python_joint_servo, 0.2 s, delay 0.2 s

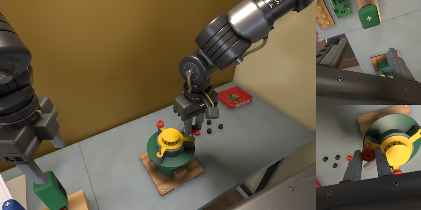R joints 141 -1 -122 114 -40 35 -158, 408 -14 993, 0 0 -100, -7 100 0, 25. L joints 157 45 -129 123 -80 44 40, 385 346 1094, 0 0 -100, 90 -43 0, 74. Torso joints 627. Camera 70 231 1432, 71 -29 -65, -41 -91 -4
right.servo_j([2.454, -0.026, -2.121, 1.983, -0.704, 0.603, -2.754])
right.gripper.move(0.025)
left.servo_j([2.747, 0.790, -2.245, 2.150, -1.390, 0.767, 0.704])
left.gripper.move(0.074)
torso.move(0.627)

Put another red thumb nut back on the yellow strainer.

right.servo_j([2.445, -0.028, -2.122, 1.987, -0.703, 0.589, -2.753])
right.gripper.move(0.000)
left.servo_j([2.745, 0.790, -2.246, 2.148, -1.390, 0.765, 0.702])
